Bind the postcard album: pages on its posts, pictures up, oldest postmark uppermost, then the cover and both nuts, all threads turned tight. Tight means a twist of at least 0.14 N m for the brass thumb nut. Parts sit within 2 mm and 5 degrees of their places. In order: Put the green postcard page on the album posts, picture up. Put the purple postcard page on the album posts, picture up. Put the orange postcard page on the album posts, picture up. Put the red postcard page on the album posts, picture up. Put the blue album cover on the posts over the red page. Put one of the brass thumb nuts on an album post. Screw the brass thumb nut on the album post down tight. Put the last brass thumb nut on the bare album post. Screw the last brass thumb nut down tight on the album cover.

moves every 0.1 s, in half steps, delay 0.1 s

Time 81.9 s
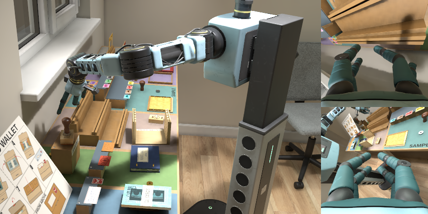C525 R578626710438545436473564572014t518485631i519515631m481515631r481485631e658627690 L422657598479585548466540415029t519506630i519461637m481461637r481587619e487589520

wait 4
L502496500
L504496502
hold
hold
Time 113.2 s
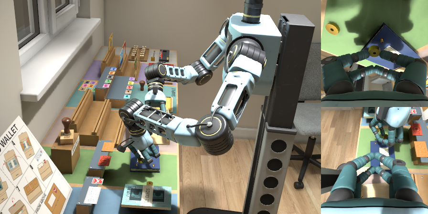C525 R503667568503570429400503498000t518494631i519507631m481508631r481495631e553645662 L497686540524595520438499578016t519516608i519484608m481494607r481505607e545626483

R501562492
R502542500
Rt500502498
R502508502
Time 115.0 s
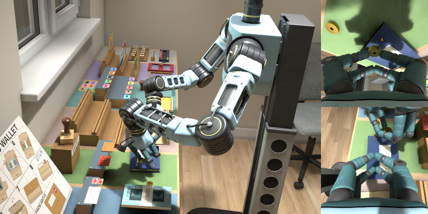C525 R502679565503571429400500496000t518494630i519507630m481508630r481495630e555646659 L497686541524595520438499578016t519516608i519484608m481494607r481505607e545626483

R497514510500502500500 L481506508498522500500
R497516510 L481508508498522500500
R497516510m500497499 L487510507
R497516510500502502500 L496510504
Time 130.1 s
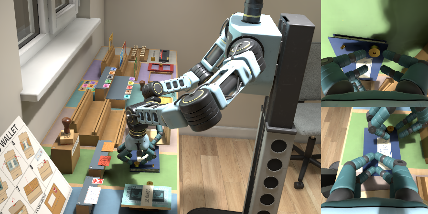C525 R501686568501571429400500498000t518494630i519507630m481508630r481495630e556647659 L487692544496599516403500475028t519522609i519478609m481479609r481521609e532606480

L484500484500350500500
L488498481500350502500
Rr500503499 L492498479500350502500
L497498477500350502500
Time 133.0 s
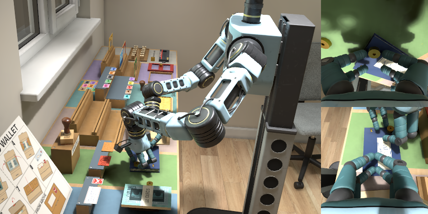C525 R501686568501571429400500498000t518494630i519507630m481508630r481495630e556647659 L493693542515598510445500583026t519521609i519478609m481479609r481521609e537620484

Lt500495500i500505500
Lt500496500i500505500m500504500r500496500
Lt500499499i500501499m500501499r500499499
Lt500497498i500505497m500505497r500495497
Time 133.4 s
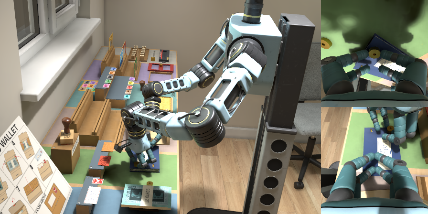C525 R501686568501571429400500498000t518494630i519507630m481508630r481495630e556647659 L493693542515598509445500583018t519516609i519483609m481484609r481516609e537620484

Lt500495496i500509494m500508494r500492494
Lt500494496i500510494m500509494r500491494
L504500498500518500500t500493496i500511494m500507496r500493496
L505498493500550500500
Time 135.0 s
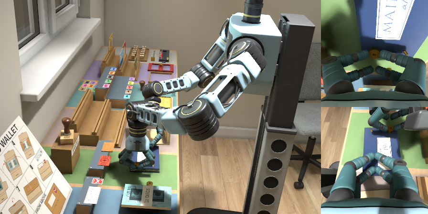C525 R501686568501571429400500498000t518494630i519507630m481508630r481495630e556647659 L488693533499599483600500494016t519515608i519484608m481491606r481509606e532615485

L478500514500650500500i500507497e497478490
L482500518500650500500e501480488
L486500520500650500500e503480488
L491500523500650500500
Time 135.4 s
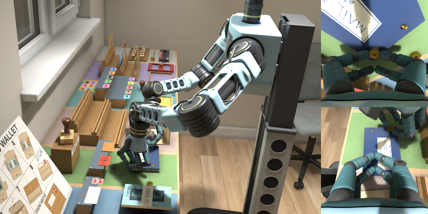C525 R501686568501571429400500498000t518494630i519507630m481508630r481495630e556647659 L484693535487599490560500420016t519516608i519484608m481491606r481509606e532611483

L497500526500648500500
L503500527500648500500i500505497m500499500r500501500
Rt500501499 L507500527500650500500
L511500523500650500500
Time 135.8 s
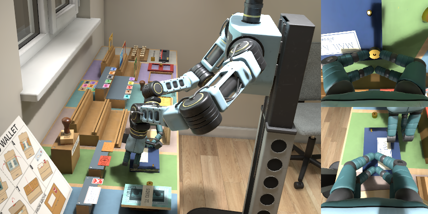C525 R501686568501571429400500498000t518494630i519507630m481508630r481495630e556647659 L483693540484599503480500402016t519516608i519484608m481491606r481509606e533608481

L518500522502650500500
Rt500502500 L520500518502650500500i500506497
L522500515502650502500e490488503
L525500509502650502500m500501500e485486506
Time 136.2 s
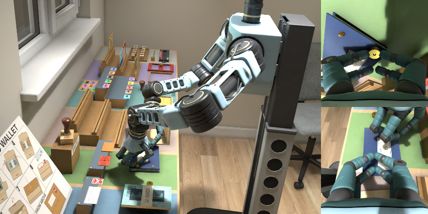C525 R501686568501571429400500498000t518493630i519507630m481508630r481495630e556647659 L485693543491599514418501443016t519516608i519484608m481491606r481509606e533607480

L526500503502642500500r500499500e485490508
Rt500502499 L524500499502628500500
L518500498500598500500
L512500497500560500500
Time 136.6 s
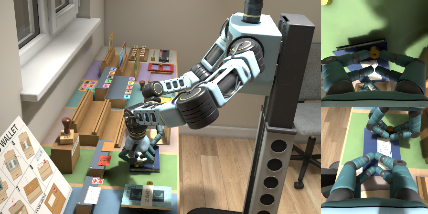C525 R501686568501571429400500498000t518494630i519507630m481508630r481495630e556647659 L490693544505599516404501528016t519516608i519484608m481491606r481509606e531605481

hold
hold
hold
Lm500499500r500501500
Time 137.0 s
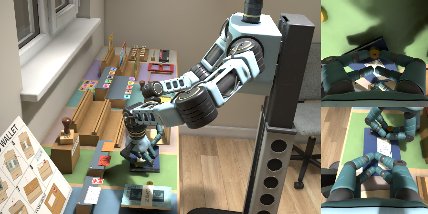C525 R501686568501571429400500498000t518494630i519507630m481508630r481495630e556647659 L491693543508599515411501545016t519516608i519484608m481491606r481508606e530605482

Lt500497499i500504498
Lt500499499i500501499
L502500502500502500500t500501500i500499500
Lt500503500i500497500m500497500r500503500
L500498502500494500500t500505500i500495500m500495500r500505500
L496496504500464500500t500507501i500493501m500490502r500510502
L489494505500430502500t500507501i500493501m500491503r500509503
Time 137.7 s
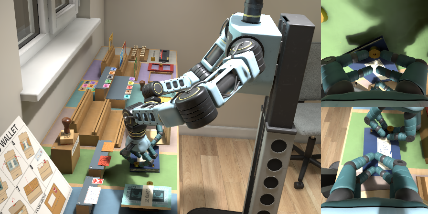C525 R501686568501571429400500498000t518494630i519507630m481508630r481495630e556647659 L491693543508599515411501545021t519518608i519481608m481489606r481511606e530605482

L483492504500396502500t500504501i500499501
L480490502500372502500t500499500i500501500m500496501r500504501
L478490498500358500500m500498501r500502501
L479494492500352500500r500502501
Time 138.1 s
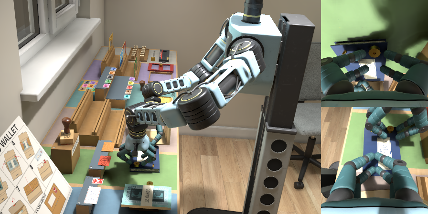C525 R501686568501571429400500498000t518494630i519507630m481508630r481495630e556647659 L488692544499599516400500496031t519524609i519477609m481480608r481520608e532605481

L479496488500352502500e504504498
L484498484500350502500m500499500e500506502
L488498481500350502500
L492500479500350502500
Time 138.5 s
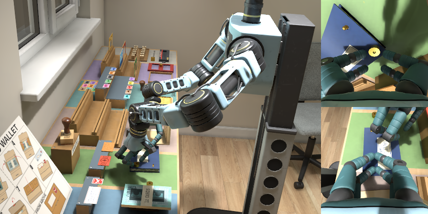C525 R501686568501571429400500498000t518494630i519507630m481508630r481495630e556647659 L485691542489599511429500430028t519522609i519478609m481479609r481521609e533606480

Rr500502499 L499500478500350502500
L503500476500350502500
L509498477500350502500
L514498480500350500500e490516515
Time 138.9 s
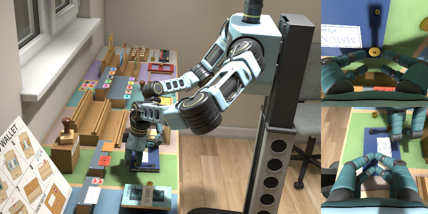C525 R501686568501571429400500498000t518494630i519507630m481508630r481495630e556647659 L483691538483599497517500402028t519522609i519478609m481478609r481522609e533609481

L518498484500350500500e490516515
L522498486498350500500e490516515
L525500491498350500500e494518513
L527500497498350500500
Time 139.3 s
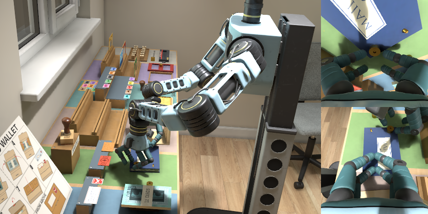C525 R501686568501571429400500498000t518494630i519507630m481508630r481495630e556647659 L486691534492599485586500449028t519522609i519478609m481478609r481522609e532611483

L526498501498350502500
L525498507498350502500
L525498511498352500500
L522498517498352500500e506514503
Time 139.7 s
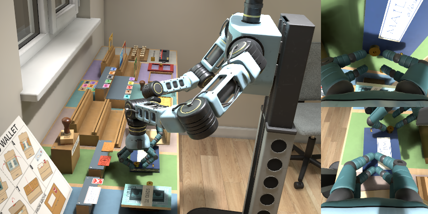C525 R501686568501571429400500498000t518494630i519507630m481508630r481495630e556647659 L490691534506598484595500532028t519522609i519478609m481478609r481522609e532615485

L518500520498352500500e508512501
L513500524500350500500e510510499
L507502525500350500500e515510496
L503506527500352500500e517510494
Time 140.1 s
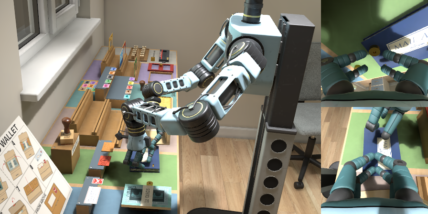C525 R501686568501571429400500498000t518494630i519507630m481508630r481495630e556647659 L493691537516598493538500593028t519522609i519478609m481478609r481522609e533617485

L499508524498364500500
L498508520498384500500
L497506512498422500500
hold
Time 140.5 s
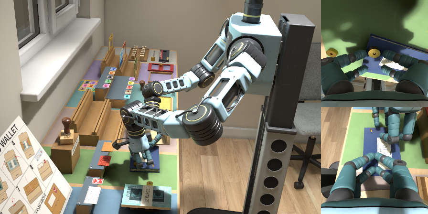C525 R501686568501571429400500498000t518494630i519507630m481508630r481495630e556647659 L493693541517598506461501592028t519522609i519478609m481478609r481522609e536619484

Lt500500501
hold
hold
hold
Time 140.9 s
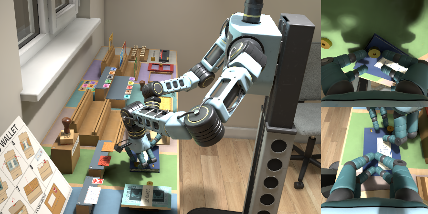C525 R501686568501571429400500498000t518494630i519507630m481508630r481495630e556647659 L493693542515598509445501583027t519521608i519478609m481478609r481522609e537619484

Lt500496501i500505500m500505500r500495500
hold
Lt500495500i500505500m500505500r500495500
Lt500495500i500505500m500505500r500495500
Lt500499500i500502499m500502499r500498499
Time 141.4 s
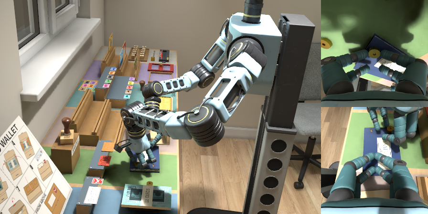C525 R501686568501571429400500498000t518494630i519507630m481508630r481495630e556647659 L493693542515598509445501583020t519517609i519482609m481483609r481517609e537619484

Lt500497497i500506496m500505496r500495496
Lt500494495i500510493m500508494r500492493
Li500511493r500492494
L504500498500518500500t500493496i500511494m500506496r500493496
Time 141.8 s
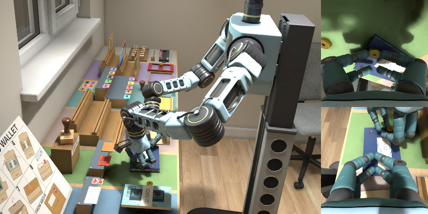C525 R501686568501571429400500498000t518494630i519507630m481508630r481495630e556647659 L493693542515598509445501583017t519516608i519483608m481489605r481510605e537619484

L507500493500550500500m500504499r500496499
L508500487502588500500m500502500r500498500
L506500483502618500500
L502498478500636500500
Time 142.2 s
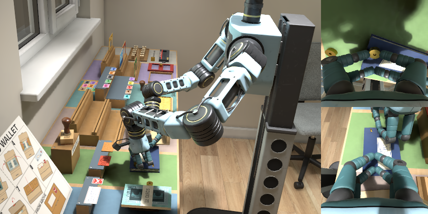C525 R501686568501571429400500498000t518494630i519507630m481508630r481495630e556647659 L494693540517598504474500596016t519516607i519484608m481493604r481506603e536619484

L499500478500644500500t500494497i500509495m500501500r500500501e479488508
L493500477500648500500m500500501
L488498481500650498500t500494498i500508496
L484498482500650498500t500495498m500499500r500501500
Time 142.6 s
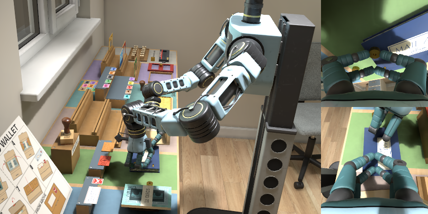C525 R501686568501571429400500498000t518494630i519507630m481508630r481495630e556647659 L493693536514599491553500585016t519516608i519484608m481493605r481507604e533617485

L481500488500650498500
L479500492500650500500i500507496m500499500r500501500
L476500497500650500500m500499501r500501501e493480495
L477500503500650500500t500496498i500506497r500501501
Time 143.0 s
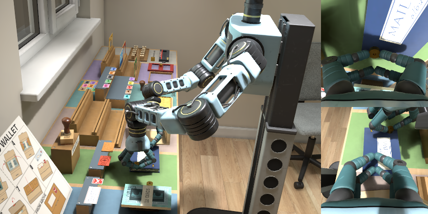C525 R501686568501571429400500498000t518494630i519507630m481508630r481495630e556647659 L489693533503599483599500515016t519516608i519484608m481492605r481508605e532615485

L477500507500650500500
L480500514500650500500
L482500516498650500500m500499500
L486500520498650500500
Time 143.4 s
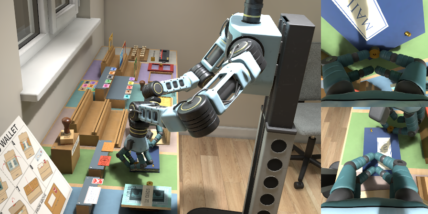C525 R501686568501571429400500498000t518494630i519507630m481508630r481495630e556647659 L485693534491599486583500444016t519516608i519484608m481491605r481508605e532612483

L491500525500650500500e501480490
L497500526500650500500e501478490
L501500526500650500500
L507500525500650500500
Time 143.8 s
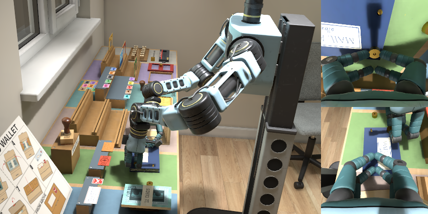C525 R501686568501571429400500498000t518494630i519507630m481508630r481495630e556647659 L483693538484599498511500401016t519516608i519484608m481490605r481509605e532609481

Rr500503499 L511500523502650500500
L516500522502650500500
L520500518502650500500
L522500515502650502500
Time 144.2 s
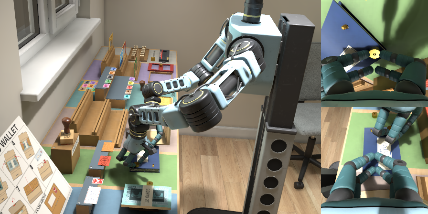C525 R501686568501571429400500498000t518494630i519507630m481508630r481495630e556647659 L485693543490599513425501434016t519516608i519484608m481490605r481509605e532606480

L525500509502650500500i500507496m500501499e487490507
L526500503502642500500t500495497e485490508
L524500499500628500500
L518500498500598500500
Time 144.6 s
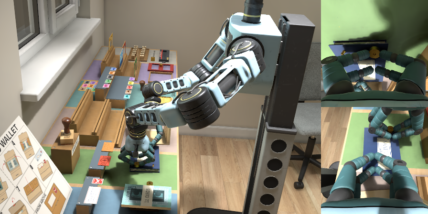C525 R501686568501571429400500498000t518494630i519507630m481508630r481495630e556647659 L489693544503599517401501512016t519516608i519484608m481491605r481509605e531605481

L512500497500560500500
hold
hold
hold
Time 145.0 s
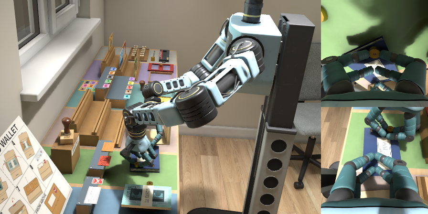C525 R501686568501571429400500498000t518494630i519507630m481508630r481495630e556647659 L491693543508599515411501545016t519516608i519484608m481491605r481509605e530604482

hold
L502500502t500497498i500506497
Lt500499499i500502499
Lt500501500i500499500m500499500r500501500
L502498502t500503500i500497500m500497500r500503500
L500488502t500505500i500495500m500494500r500506500
L500476500t500506500i500494500m500491502r500510502
L500460500t500503501i500496501m500491504r500509503
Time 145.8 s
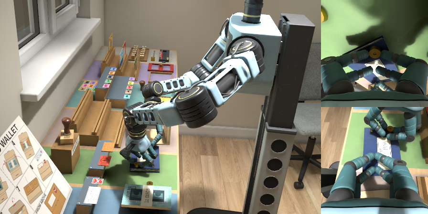C525 R501686568501571429400500498000t518494630i519507630m481508630r481495630e556647659 L491693543508599515411501545022t519519608i519481608m481489605r481511605e530604482

L502450502i500499501r500507503
L502448502t500499501m500496503
L502454502m500497501r500503501
L502470502
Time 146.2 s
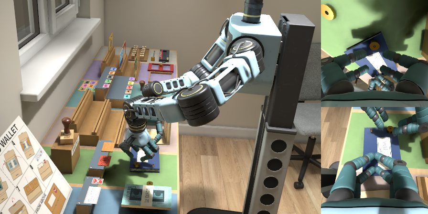C525 R501686568501571429400500498000t518494630i519507630m481508630r481495630e556647659 L491685543508599515411501545028t519522609i519478609m481480608r481520608e531602480

hold
hold
hold
hold
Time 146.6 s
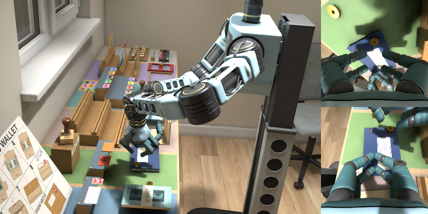C525 R501686568501571429400500498000t518494630i519507630m481508630r481495630e556647659 L491682543508599515411501545027t519521609i519478609m481479609r481521609e531600480

Rm500498499 Lt500502503i500498503m500498503r500502503
Lt500511513i500489513m500489513r500511513
Lt500525520i500473521m500473521r500527521
L502498500t500538518i500464519m500464519r500536519
Lt500533509i500467510m500467511r500533511
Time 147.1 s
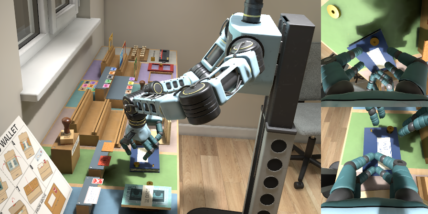C525 R501686568501571429400500498000t518494630i519507630m481508630r481495630e556647659 L491682544508599515411501545060t519539626i519462625m481462625r481538625e531601480

Li500481503m500481504r500519504
Li500489500m500489500r500511500
hold
hold
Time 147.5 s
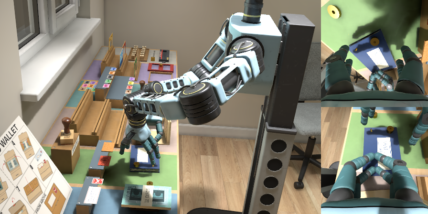C525 R501686568501571429400500498000t518494630i519507630m481509630r481495630e556647659 L491682543508599515411501545112t519565631i519437632m481437632r481563632e531600480

L496500500500466500500t500488500i500511500m500511500r500489500
L490500499500430500500m500512500
L484500498500394502500t500489499i500510499m500511499r500489499
L482498498500372502500t500489500i500509499m500510499r500490499
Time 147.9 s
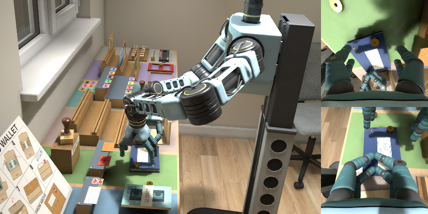C525 R501686568501571429400500498000t518494630i519507630m481509630r481495630e556647659 L490682543505599516403501523095t519555631i519444632m481444632r481556632e532601479

L482498496500358502500t500488500i500510499m500511499r500489499e509496493
L483498494500352500500t500487500i500511500m500512500r500488500
L485500490500350500500t500488500i500511500m500512500r500488500
L487498486500350500500t500488500i500512500m500513500r500487500
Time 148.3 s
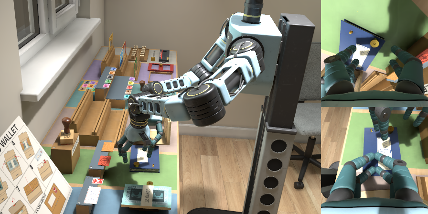C525 R501686568501571429400500498000t518494630i519507630m481509630r481495630e556647659 L486682542491599514416500447071t519541631i519454631m481456631r481544631e534600478

L492498485500350502500t500488500i500512500m500512500r500488500
L496498483500350502500t500488500i500512500m500512500r500488500
L498500482500350502500t500495500i500512500m500512500r500488500
L502500482500350500500t500495500i500511500m500505500r500495500
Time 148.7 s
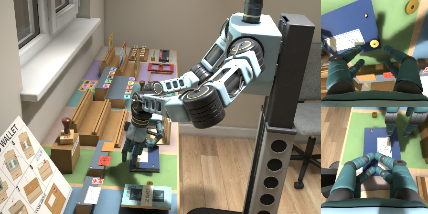C525 R501686568501571429400500498000t518494630i519507630m481509630r481495630e556647659 L484682539483599502485500401043t519527631i519468631m481469631r481530631e534602478

L506498483500350500500t500497500i500505500m500505500r500495500e482514518
L512498485498350500500t500499500m500501500r500499500e482512516
L515498488498350502500t500495499i500507498m500509498r500492498e482514518
L517498490498350502500t500499500i500503500m500503500r500497500e486516517
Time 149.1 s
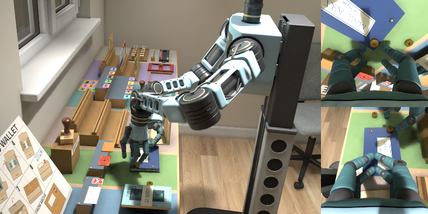C525 R501686568501571429400500498000t518494630i519507630m481509630r481495630e556647659 L485682536488599489565499424033t519524631i519475631m481475631r481525631e532605480

L519500492498350502500t500495499i500508498m500507498r500493498e488518517
L521500496498350500500t500501501i500499501m500499501r500501501e492518513
L522498502498350500500e495518511
L521498506500350500500t500502500i500497501e497514508
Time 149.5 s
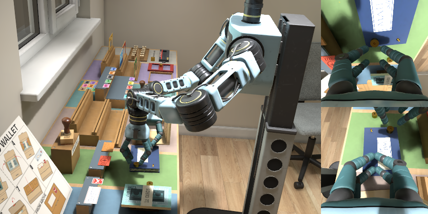C525 R501686568501571429400500498000t518494630i519507630m481509630r481495630e556647659 L488682534501598483600499501025t519521631i519480631m481480630r481521630e530607483

L519498510498352502500
L519500514498352502500
L514500516498350500500
L512498519500350500500
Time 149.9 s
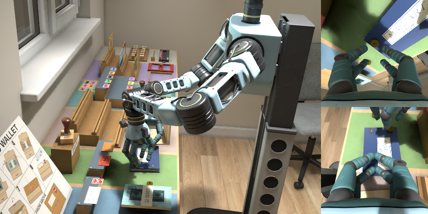C525 R501686568501571429400500498000t518494630i519507630m481509630r481495630e556647659 L492682536513598488565500576029t519522631i519478631m481478631r481522631e530610484

L506498519500350500500
L504498521500356500500e515500490
L502498516498388500500
L501498512498424500500
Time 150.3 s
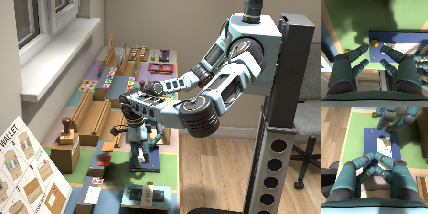C525 R501686568501571429400500498000t518494630i519507630m481509630r481495630e556647659 L493682539518598502487500599029t519522631i519477631m481478631r481523631e533611483

L499500508500450500500
L499500506500462500500
L499498508500466502500e508510499
L499498510500468502500e525552509
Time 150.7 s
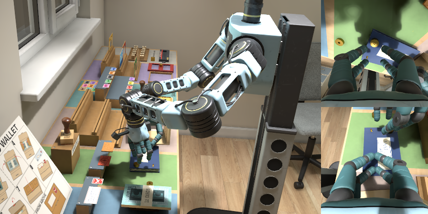C525 R501686568501571429400500498000t518494630i519507630m481509630r481495630e556647659 L492682541516598507457501590029t519522631i519477631m481478631r481523631e534611482

L502506504500476500500e535568514
L502514498
L502522496e519538512
L502528498
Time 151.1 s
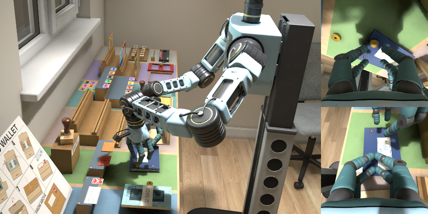C525 R501686568501571429400500498000t518494630i519507630m481509630r481495630e556647659 L492683541515598509446500584029t519522631i519477631m481478631r481523631e538619483

L502526500
L502522502
L502514502
hold
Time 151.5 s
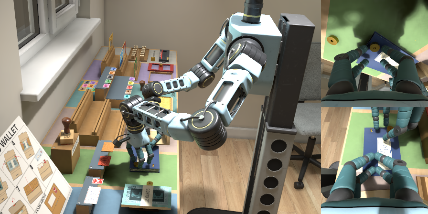C525 R501686568501571429400500498000t518494630i519507630m481509630r481495630e556647659 L492687541515598509445500584029t519522631i519477631m481478631r481523631e539622484

hold
Lt500501501
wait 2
Lt500496501i500506500m500506500r500495500
hold
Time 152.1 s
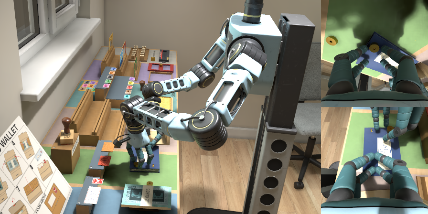C525 R501686568501571429400500498000t518494630i519507630m481509630r481496630e556647659 L492687541514599509446500584028t518522631i519477631m481478631r481523631e539622484

Rm500497499 Lt500496500r500495500
Lt500494500i500501500m500506500r500495500
L504504498498498498500m500506500r500495500
Lt500494500m500506500r500495500
